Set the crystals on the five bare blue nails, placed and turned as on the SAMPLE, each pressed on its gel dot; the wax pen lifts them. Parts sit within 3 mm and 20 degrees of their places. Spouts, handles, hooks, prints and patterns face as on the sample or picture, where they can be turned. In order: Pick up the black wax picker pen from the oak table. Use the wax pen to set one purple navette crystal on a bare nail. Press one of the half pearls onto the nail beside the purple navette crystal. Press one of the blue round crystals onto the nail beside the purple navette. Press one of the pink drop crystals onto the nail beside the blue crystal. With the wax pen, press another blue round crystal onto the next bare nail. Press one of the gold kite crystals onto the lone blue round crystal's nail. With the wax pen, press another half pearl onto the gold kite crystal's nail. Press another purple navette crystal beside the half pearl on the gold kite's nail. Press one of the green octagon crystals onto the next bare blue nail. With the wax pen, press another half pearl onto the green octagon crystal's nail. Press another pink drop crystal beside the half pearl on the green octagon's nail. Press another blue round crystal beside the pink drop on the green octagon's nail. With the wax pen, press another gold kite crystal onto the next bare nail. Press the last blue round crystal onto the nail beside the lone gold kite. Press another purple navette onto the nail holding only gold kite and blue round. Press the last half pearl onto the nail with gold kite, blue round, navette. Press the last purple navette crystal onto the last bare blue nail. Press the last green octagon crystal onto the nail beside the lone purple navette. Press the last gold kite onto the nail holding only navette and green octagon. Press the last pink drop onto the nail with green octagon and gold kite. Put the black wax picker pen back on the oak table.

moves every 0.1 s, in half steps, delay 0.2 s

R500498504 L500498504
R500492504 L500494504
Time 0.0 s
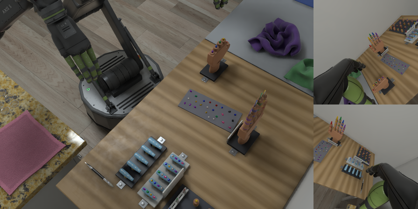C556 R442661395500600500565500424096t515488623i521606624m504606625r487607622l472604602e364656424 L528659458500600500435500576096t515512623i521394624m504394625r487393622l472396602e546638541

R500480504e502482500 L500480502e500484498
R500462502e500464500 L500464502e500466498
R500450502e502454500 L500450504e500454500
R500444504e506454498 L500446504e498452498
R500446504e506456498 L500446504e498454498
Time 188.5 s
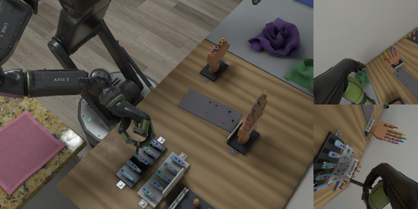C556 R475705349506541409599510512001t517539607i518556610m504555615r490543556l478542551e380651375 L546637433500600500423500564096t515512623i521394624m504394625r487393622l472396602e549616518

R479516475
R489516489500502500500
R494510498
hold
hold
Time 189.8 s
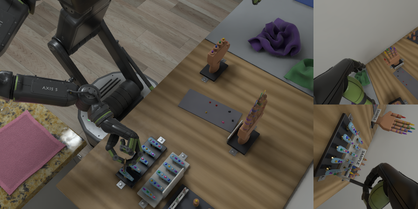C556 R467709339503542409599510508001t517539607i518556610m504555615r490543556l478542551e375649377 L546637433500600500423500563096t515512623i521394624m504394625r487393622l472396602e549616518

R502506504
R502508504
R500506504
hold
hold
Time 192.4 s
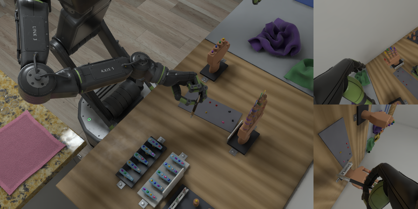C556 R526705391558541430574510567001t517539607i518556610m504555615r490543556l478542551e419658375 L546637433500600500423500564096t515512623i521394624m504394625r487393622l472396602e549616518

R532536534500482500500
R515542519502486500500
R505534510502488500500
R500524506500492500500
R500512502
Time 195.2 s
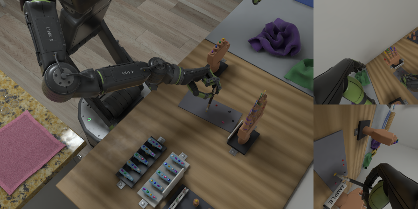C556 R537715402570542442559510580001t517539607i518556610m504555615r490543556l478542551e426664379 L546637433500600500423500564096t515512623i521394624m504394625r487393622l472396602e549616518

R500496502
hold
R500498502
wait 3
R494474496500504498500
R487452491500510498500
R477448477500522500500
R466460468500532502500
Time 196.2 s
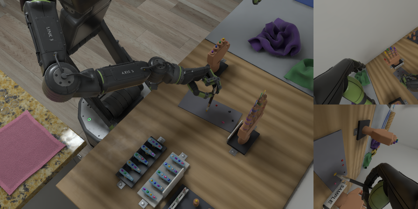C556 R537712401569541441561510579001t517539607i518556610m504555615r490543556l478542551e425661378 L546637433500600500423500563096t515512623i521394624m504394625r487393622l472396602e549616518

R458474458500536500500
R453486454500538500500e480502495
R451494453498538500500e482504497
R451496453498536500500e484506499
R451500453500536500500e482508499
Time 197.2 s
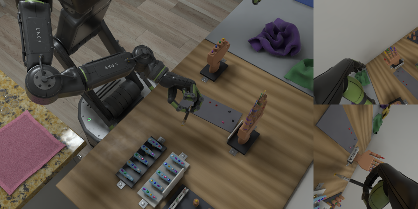C556 R513705378523541412595510530001t517539607i518556610m504555615r490543556l478542551e415662376 L546637433500600500423500563096t515512623i521394624m504394625r487393622l472396602e549616518

R449498451498536500500e492502500
R449498451498536500500e492502500
R449498453500536500500e494502500
R449498453500536500500e494502500
R449498451500538500500e496502500
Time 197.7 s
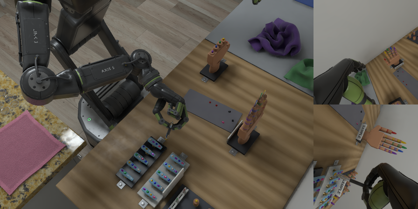C556 R497705362489541410599510493001t517539607i518556610m504555615r490543556l478542551e412663376 L546637433500600500423500564096t515512623i521394624m504394625r487393622l472396602e549616518

R449496451500538500500e496502500
R449496453500536500500e496502500
R447498453498536500500e496498498
R447498453498536500500
R449498455500534500500
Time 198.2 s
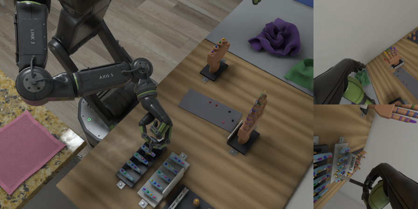C556 R482705349459542419591510459001t517539607i518556610m504555615r490543556l478542551e409663375 L546637433500600500423500563096t515512623i521394624m504394625r487393622l472396602e549616518

R454502458500532500500
R460504464500528500500
R468510472500524500500
R477512479498520500500
R485514489498514502500
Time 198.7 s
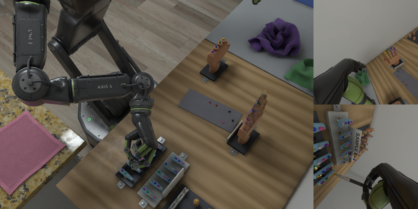C556 R469706338437542435575510434001t517539607i518556610m504555615r490543556l478542551e408663375 L546637433500600500423500563096t515512623i521394624m504394625r487393622l472396602e549616518

R492512496500508500500
R496506500500504500500
hold
hold
R502498502
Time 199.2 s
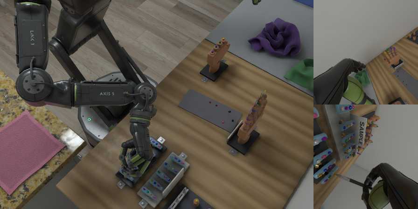C556 R466709335430541441568510427001t517539607i518556610m504555615r490543556l478542551e410665376 L546637433500600500423500564096t515512623i521394624m504394625r487393622l472396602e549616518

R504500502
R502500502
R500502502
R498504502
R498506502
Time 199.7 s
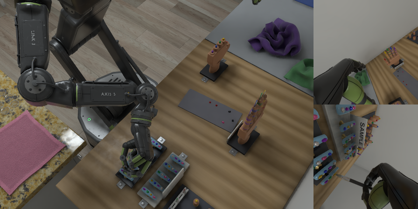C556 R467710335430541441568510427001t517539607i518556610m504555615r490543556l478542551e410665376 L546637433500600500423500563096t515512623i521394624m504394625r487393622l472396602e549616518

hold
R500500504
hold
hold
hold
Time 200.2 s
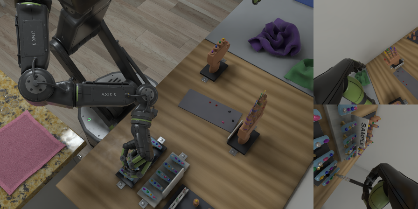C556 R467711335431541441568510427001t517539607i518556610m504555615r490543556l478542551e411666377 L546637433500600500423500563096t515512623i521394624m504394625r487393622l472396602e549616518

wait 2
R506482508500498500500
R519466515500494500500
R531464524500482500500
R540478532500468500500e498484494
R542488534500464500500
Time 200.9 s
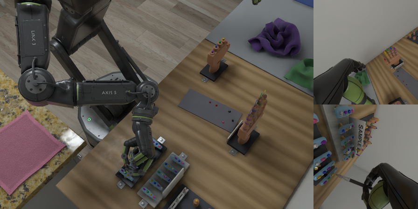C556 R470707337433541438571510430001t517539607i518556610m504555615r490543556l478542551e411664376 L546637433500600500423500563096t515512623i521394624m504394625r487393622l472396602e549616518

R544492534500464500500
R544498534500462500500
R544496534500462500500
R542498534500464500500
R544498534500464500500
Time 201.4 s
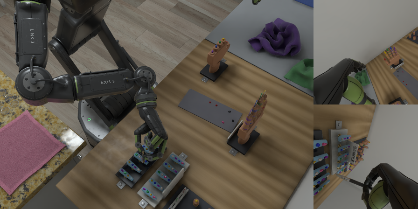C556 R483705345457541419590510458001t517539607i518556610m504555615r490543556l478542551e410662375 L546637433500600500423500564096t515512623i521394624m504394625r487393622l472396602e549616518

R542498534502462500500
R542496534500462498500
R542496534500462498500e498486494
R542498534500462500500e500490496
R542496534500464500500e498492496
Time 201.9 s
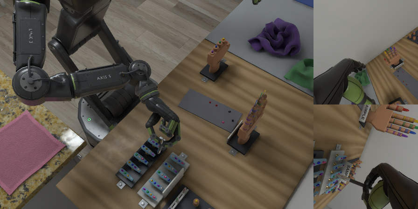C556 R496705354488541410599510491001t517539607i518556610m504555615r490543556l478542551e408661374 L546637433500600500423500563096t515512623i521394624m504394625r487393622l472396602e549616518

R540498534500464500500
R540496532500464500500
R540496532502462500500
R540498532502462500500
R540498534500462500500
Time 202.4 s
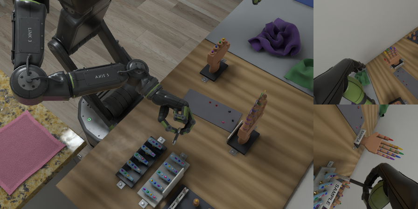C556 R507704361516541410597511522001t517539607i518556610m504555615r490543556l478542551e408659374 L546637433500600500423500563096t515512623i521394624m504394625r487393622l472396602e549616518

R540498534500462500500
R540496534500462500500
R540498532500464500500
R542496532502464498500
R540498532502462500500
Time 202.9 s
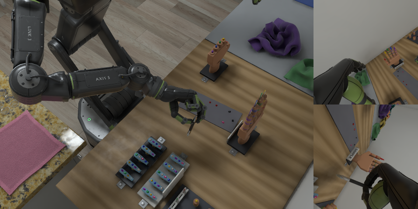C556 R521704371549541423581511557001t517539607i518556610m504555615r490543556l478542551e410656373 L546637433500600500423500564096t515512623i521394624m504394625r487393622l472396602e549616518

R538498532500462500500
R540496532500462500500
R540496532500462500500
R540496530500462500500
R538498530502464500500
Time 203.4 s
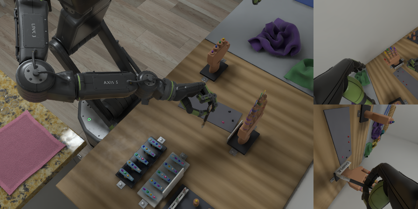C556 R533704381572541445557510582001t517539607i518556610m504555615r490543556l478542551e418651373 L546637433500600500423500563096t515512623i521394624m504394625r487393622l472396602e549616518

R538500532500464500500
R538502532500462500500
R538510528500462500500
R533518524500464500500
R523526521500466500500
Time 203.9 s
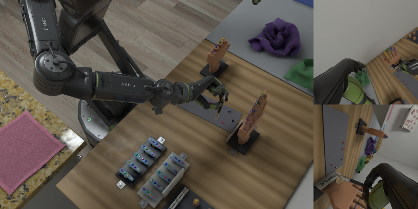C556 R543705389586541470529510595001t517539607i518556610m504555615r490543556l478542551e429647375 L546637433500600500423500563096t515512623i521394624m504394625r487393622l472396602e549616518

R513528515500470500500
R505528512502476500500
R500524508502480500500
R500518504500484500500
R498512502498490500500
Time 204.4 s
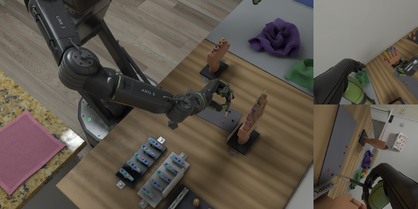C556 R550713394591541498498510599001t517539607i518556610m504555615r490543556l478542551e443654383 L546637433500600500423500564096t515512623i521394624m504394625r487393622l472396602e549616518

R498506502
R498500500500498500500
hold
hold
hold
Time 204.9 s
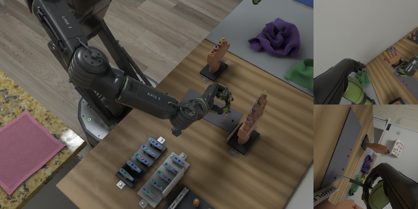C556 R550715394591541504491510599001t517539607i518556610m504555615r490543556l478542551e446656385 L546637433500600500423500564096t515512623i521394624m504394625r487393622l472396602e549616518

R494502504
R494506504
R494506502
R496504502
R498506500
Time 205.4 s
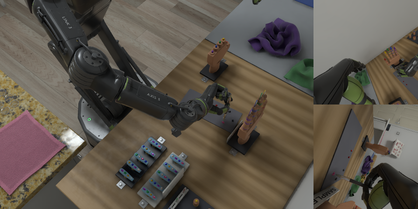C556 R549717395591541504491510599001t517539607i518556610m504555615r490543556l478542551e445656386 L546637433500600500423500563096t515512623i521394624m504394625r487393622l472396602e549616518

R498504502
R498492502
R496480500
R498480500
hold
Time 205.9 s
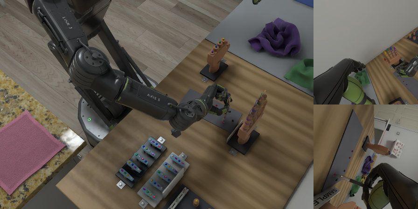C556 R549717395591541504491510599001t517539607i518556610m504555615r490543556l478542551e446657386 L546637433500600500423500563096t515512623i521394624m504394625r487393622l472396602e549616518

hold
R498500502
R498504502
hold
hold
R498498502
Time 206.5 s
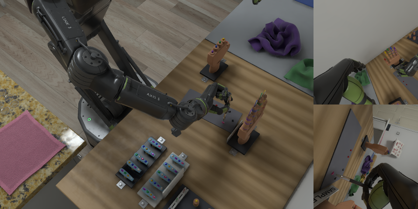C556 R549716395591541504491510599001t517539607i518556610m504555615r490543556l478542551e445656385 L546637433500600500423500564096t515512623i521394624m504394625r487393622l472396602e549616518

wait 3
R498500500
R498504500
R498508500
R498506502
R496490502
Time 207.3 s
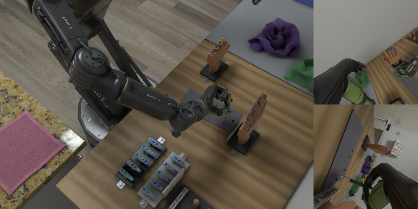C556 R549717394591541504491510599001t517539607i518556610m504555615r490543556l478542551e446657386 L546637433500600500423500564096t515512623i521394624m504394625r487393622l472396602e549616518

R496480502
R498480500
hold
hold
hold
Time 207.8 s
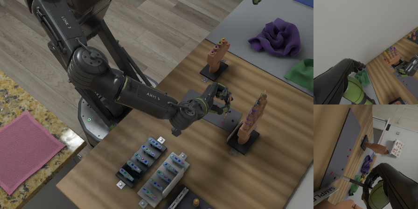C556 R549715394591541504491510599001t517539607i518556610m504555615r490543556l478542551e445656385 L546637433500600500423500563096t515512623i521394624m504394625r487393622l472396602e549616518

R496500502
R496504502
hold
hold
hold
R500502502
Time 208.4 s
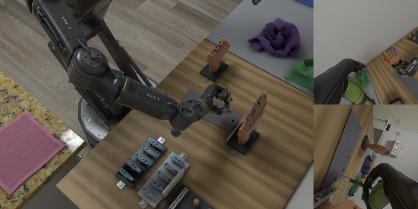C556 R549716394591541504491510599001t517539607i518556610m504555615r490543556l478542551e445656385 L546637433500600500423500564096t515512623i521394624m504394625r487393622l472396602e549616518

R500506502
R498508502
R498504502
R498492502
R498480502
R498480500
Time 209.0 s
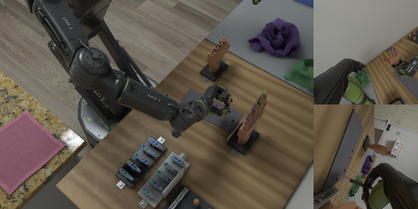C556 R550717394591541504491510599001t517539607i518556610m504555615r490543556l478542551e446657386 L546637433500600500423500563096t515512623i521394624m504394625r487393622l472396602e549616518

hold
hold
hold
R498500502
R498504502
hold
